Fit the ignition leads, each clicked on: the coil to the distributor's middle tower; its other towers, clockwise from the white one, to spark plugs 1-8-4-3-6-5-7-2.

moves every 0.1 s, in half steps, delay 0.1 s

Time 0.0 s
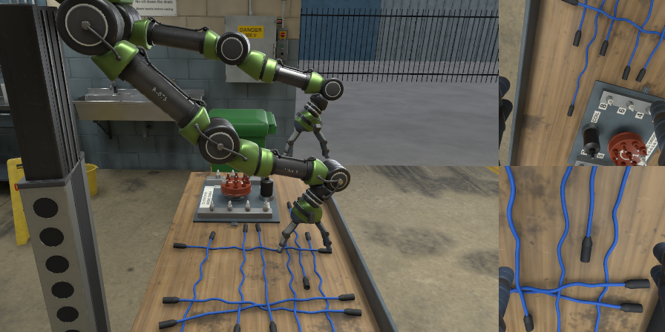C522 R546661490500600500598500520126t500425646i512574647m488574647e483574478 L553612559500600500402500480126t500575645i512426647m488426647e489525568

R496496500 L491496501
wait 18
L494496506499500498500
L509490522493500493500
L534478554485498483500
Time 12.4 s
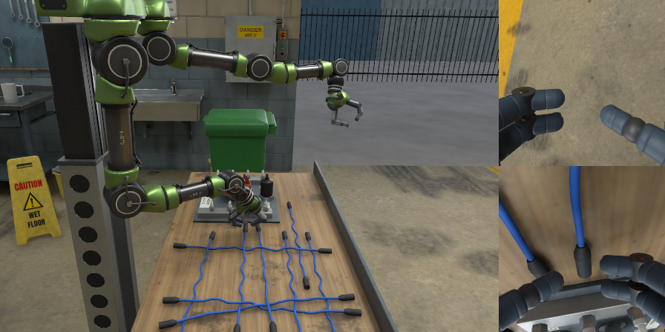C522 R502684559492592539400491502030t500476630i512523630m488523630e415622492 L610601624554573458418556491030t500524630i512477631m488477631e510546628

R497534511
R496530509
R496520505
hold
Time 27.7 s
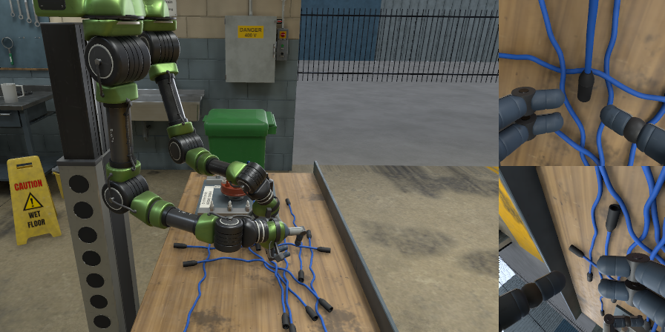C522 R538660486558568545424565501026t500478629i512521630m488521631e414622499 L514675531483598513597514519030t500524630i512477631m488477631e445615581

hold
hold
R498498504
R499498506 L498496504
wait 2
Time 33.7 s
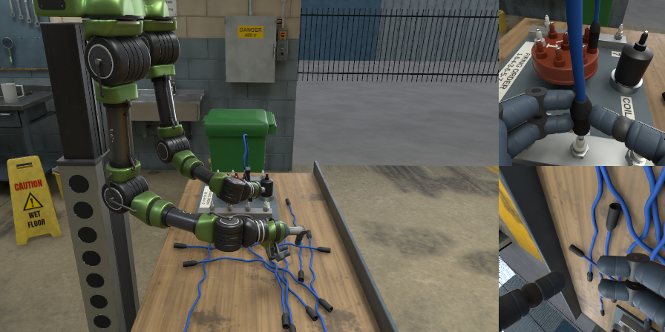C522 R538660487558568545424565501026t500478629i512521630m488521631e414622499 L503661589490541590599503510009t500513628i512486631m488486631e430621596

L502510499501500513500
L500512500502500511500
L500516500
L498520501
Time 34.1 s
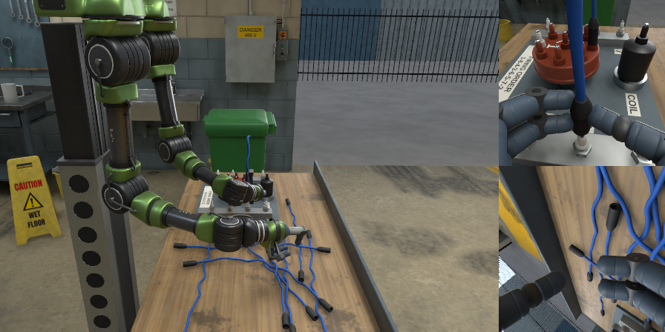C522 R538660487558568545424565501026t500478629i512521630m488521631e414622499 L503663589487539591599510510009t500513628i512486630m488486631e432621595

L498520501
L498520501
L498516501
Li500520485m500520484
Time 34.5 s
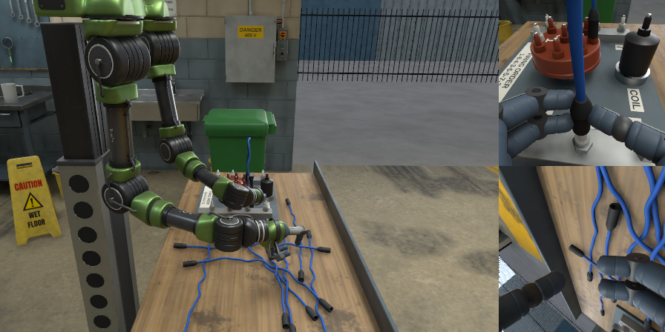C522 R538660487558568545424565501026t500478629i512521630m488521631e414622499 L503667589487539591599511510009t500513628i512486630m488486631e433621594

hold
hold
hold
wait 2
L498510504
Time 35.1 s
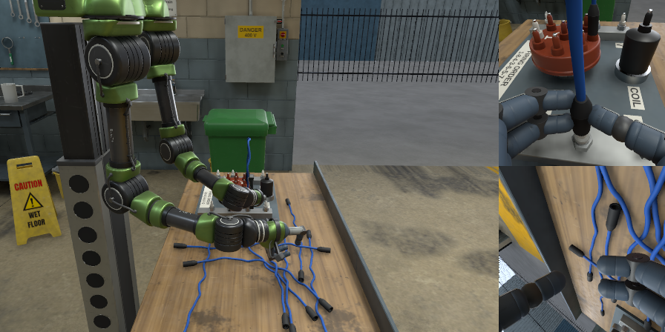C522 R538660487558568545424565501026t500478629i512521630m488521631e414622499 L503667589487539591599511510009t500513628i512486630m488487631e433620594

L498522504
L498532504t500484492m500520484
L498538504
L498530504
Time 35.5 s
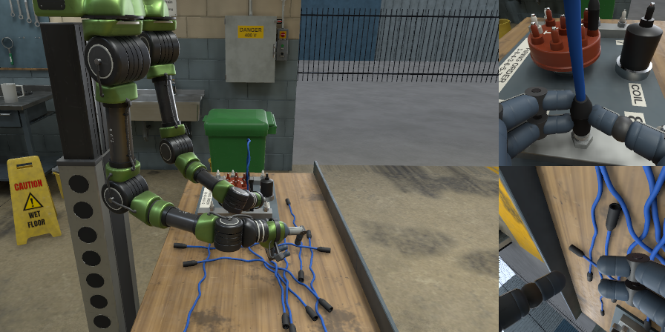C522 R538660487558568545424565501026t500478629i512521630m488521631e414622499 L503670588487539591599510510009t500513628i512486630m488486630e434620593

Lt500480484i500518489m500518489
L498514504
L498510504
L498508504
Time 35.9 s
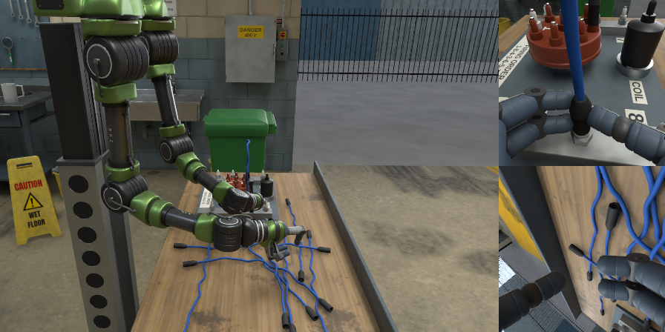C522 R537660487558568545424565501026t500478629i512521630m488521631e414622499 L503671589487540591599510510009t500512626i512486630m488486630e434620593

L498506504
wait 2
Lt500485490i500515492m500514492
Lt500495497i500506498m500505498
Lt500501500i500500501m500499500
Lt500502500i500499500m500498500
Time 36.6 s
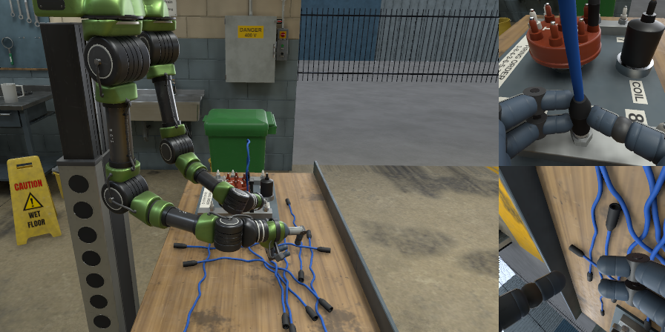C522 R538660487558568545424565501026t500478629i512521630m488521631e414622499 L503671589487540591599511510010t500512626i512485631m488486631e434620593

Lt500503500i500498500m500497500
Lt500504500i500497499m500496500
Lt500507502i500496499m500495500
Lt500507502i500496499
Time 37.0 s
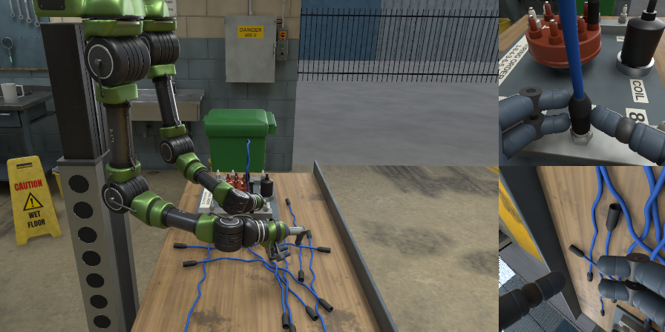C522 R538660487558568545424565501026t500478629i512521630m488521631e414622499 L503672589487539591599511510016t500516626i512482631m488483631e434620593

Lt500504502
Li500499501
R498500501497500499500 L497496499t500501501
R499508494492496503500 L500482496i500501500
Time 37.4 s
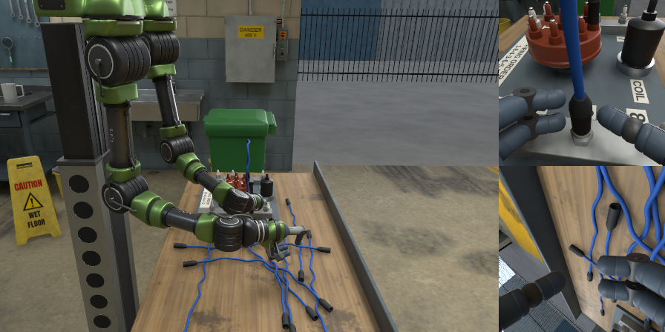C522 R538660487558568545424565501026t500478629i512521630m488521631e414622499 L503672589487539591599511510026t500522629i512478631m488479631e434620593

R497516488484488505500 L500462488
R497528476475480509500 L504438469
R498536471468476508500 L506422449500502500500
R496538472469476510500 L503424430494512494500
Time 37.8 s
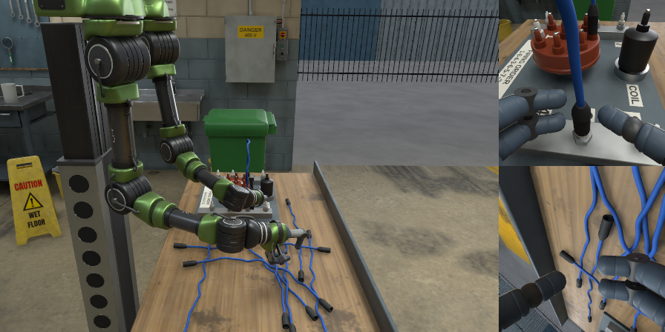C522 R537663484553574541422562489026t500478629i512521630m488521631e417622498 L504665586487540591599511510026t500522629i512479630m488479631e434620593

R497530476472480508500 L496444422485526488500
R496518486483488506500 L481488432473544479500
L468528449462558474500
L455552462453566473500
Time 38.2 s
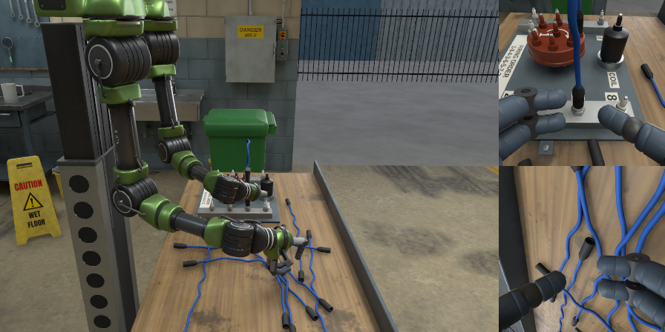C522 R537669480545582535422555472026t500478629i512521630m488521631e422622495 L504658573506549587600503491026t500522629i512479630m488479631e431620592

L451554467448568474500
L455546467445568476500
R500500500 L462534465443566477500
L466526465441566478500
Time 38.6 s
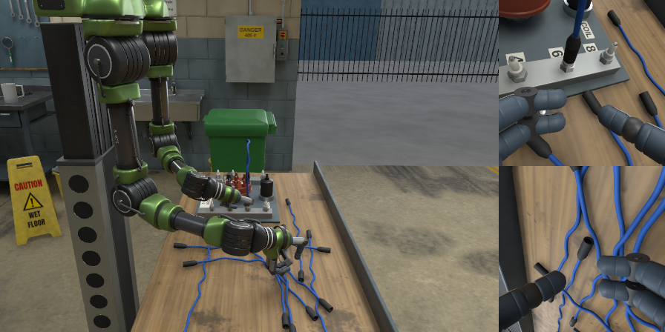C522 R537669480545582535422555471026t500478629i512521630m488521631e422622495 L497667566546567558587479456026t500522629i512479630m488479631e416622613

L468520464440566479500
L462524462442568487500
L458530460447568495500
L450528451455566507500
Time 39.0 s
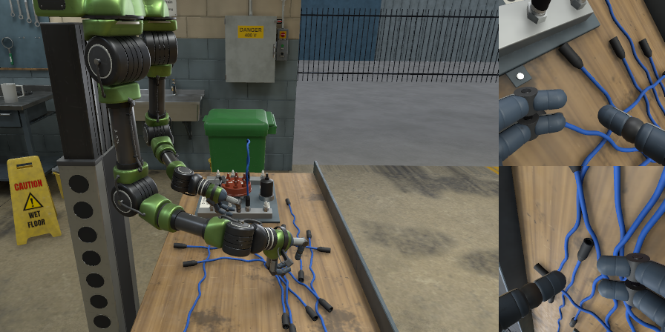C522 R537669480545582535422555471026t500478629i512521630m488521631e422622495 L492671558568573511562452438026t500522629i512479630m488479631e406617634

L448522443462564514500
L447512439468560525500
L452504438475558532500
L460494440484554538500
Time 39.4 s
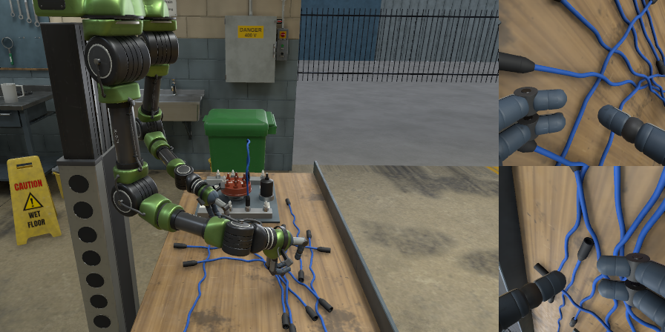C522 R537669480545582535422555471026t500478629i512521630m488521631e422622495 L484674547558576471542441431026t500522629i512479630m488479631e395613640

L468490445493550545500
L468492442502550553500
L466496434512550561500
L461488416522550566500
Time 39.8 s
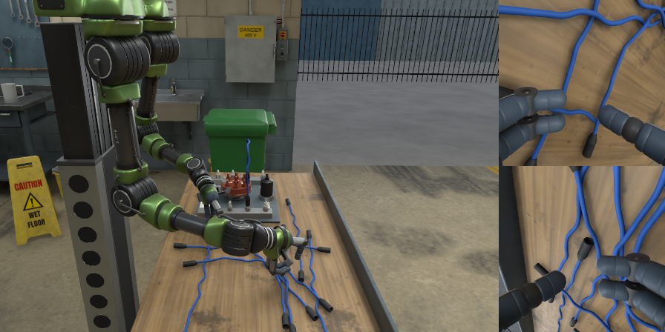C522 R537669480545582535422555471026t500478629i512521630m488521631e422622495 L477673536524585454534448422026t500522629i512479630m488479631e392615631

L457478397534548569500
L450460383544542567500
L444448377553532561500
L451476399548520546500
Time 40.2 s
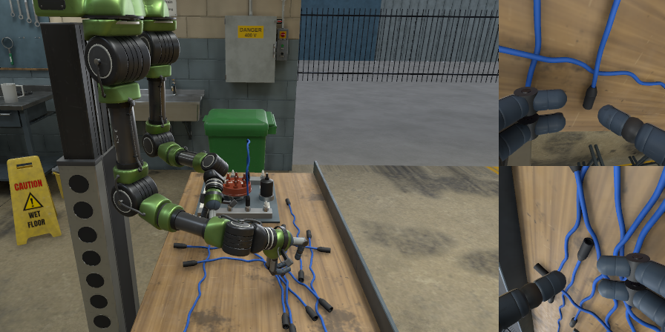C522 R537669480545582535422555471026t500478629i512521630m488521631e422622495 L468669518478593471525477406026t500522629i512479630m488479631e411621614

L463526433534510528500
L476562470
L486566492505502504500
L491546501
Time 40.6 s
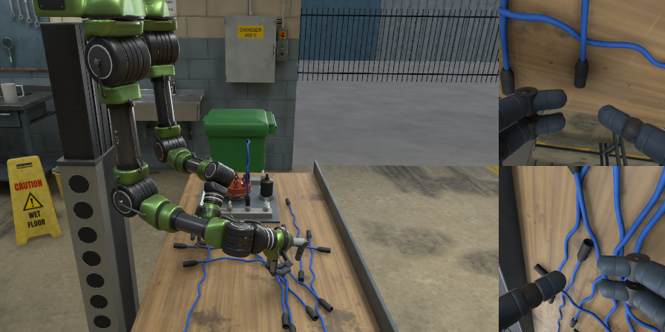C522 R537669479545582535422555471026t500478629i512521630m488521631e422622495 L462673507461592492521500402026t500522629i512479630m488479631e427622598

hold
hold
hold
hold
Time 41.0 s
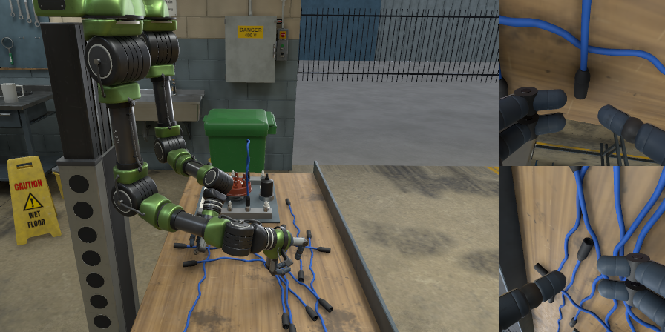C522 R537669480545582535422555471026t500478629i512521630m488521631e422622495 L461677507461592491520500402026t500522629i512479630m488479631e427622598

L494516501501500497500t500502500i500498500m500498500
L488532500501500494500
L486544500501502494500
L485546498501502494500
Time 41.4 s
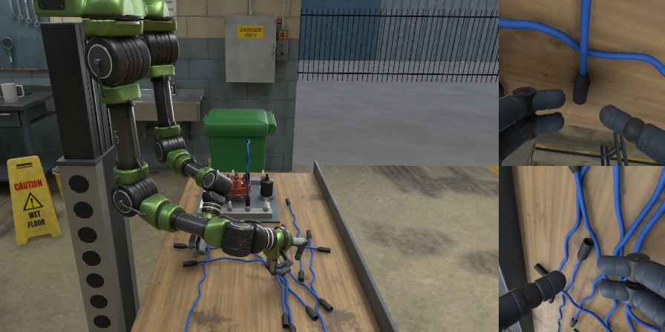C522 R537669480545582535422555471026t500478629i512521630m488521631e422622495 L461681507463592492520500402029t500524629i512478630m488478631e426622598

L486542497
L487538499501500497500
L487532499
L488528500
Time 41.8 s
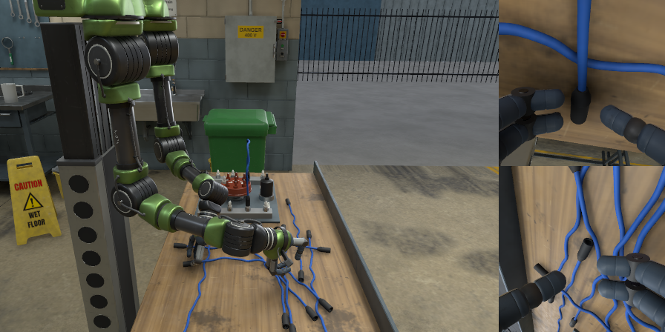C522 R537669480545582535422555471026t500478629i512521630m488521631e422622495 L459688507464593493520500402030t500524629i512477630m488477631e426622598

L491518501
hold
hold
R498498501
Li500499502
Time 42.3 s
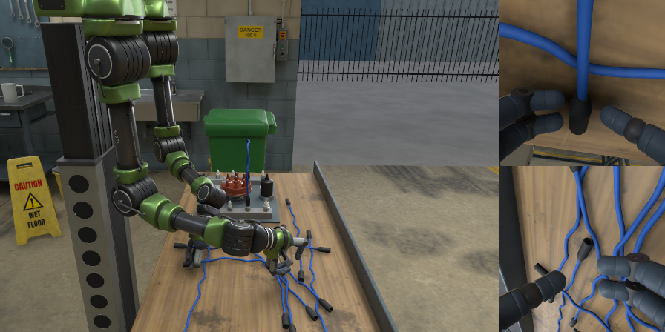C522 R537669480545582535422555471026t500478629i512521630m488521631e422622495 L458691506465593493520500402030t500524629i512477629m488477631e426622597

Lt500496501i500503502m500504500
Lt500495500i500504501m500505500
Lm500505500
Lt500495500i500504501m500505500
Lt500495500i500504501m500505500
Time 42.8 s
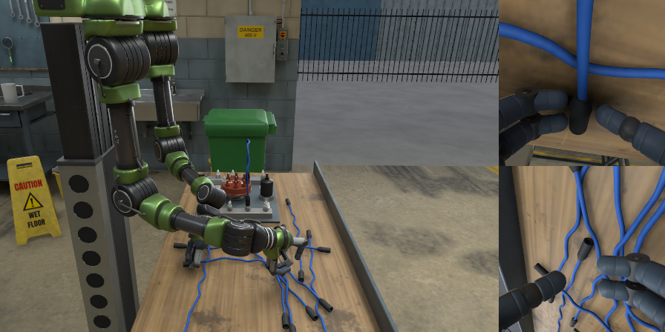C522 R537669480545582535422555471026t500478629i512521630m488521631e422622495 L458691506465593493520500402022t500520629i512480630m488482631e426622598

Lt500495500i500504501m500505500
Lt500495500i500504501m500505500
Lt500500499i500504501m500500499
Lt500496498i500502500m500504498
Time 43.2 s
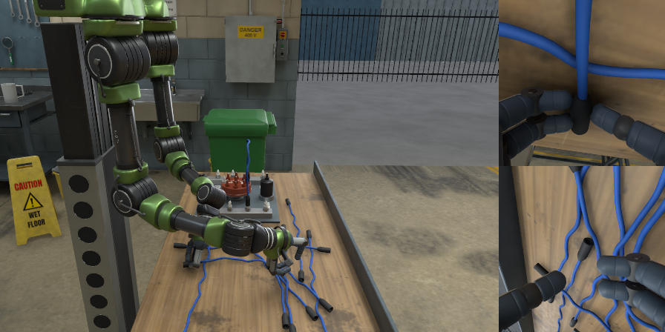C522 R537669480545582535422555471026t500478629i512521630m488521631e422622495 L458691506465593493520500402013t500515630i512484630m488486631e426622598

Lt500487491i500508496m500510494
Lt500479484i500514492m500517490
Lt500478483i500516491m500518489
Lt500480485m500519488
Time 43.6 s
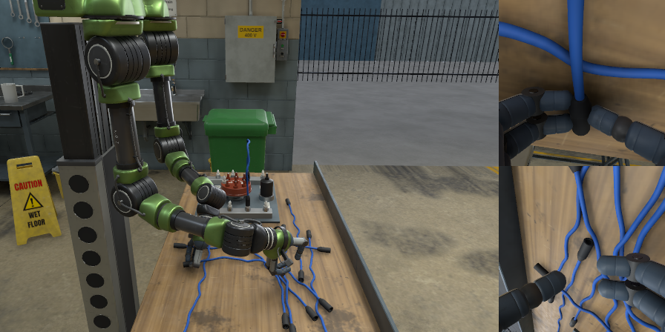C522 R537669480545582535422555471026t500478629i512521630m488521631e422622495 L458691506465593493520500402010t500512627i512484629m488486630e426622598

Lt500482488i500517490
Li500518490
hold
L499498503
